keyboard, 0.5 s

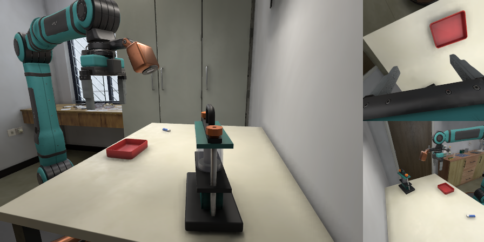R -206 57 522, 0 100 0, 39 0 92, 110. Camera 1090, 0 22 98, 100 2 0

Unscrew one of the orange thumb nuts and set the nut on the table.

> d92 r21 s37 e31
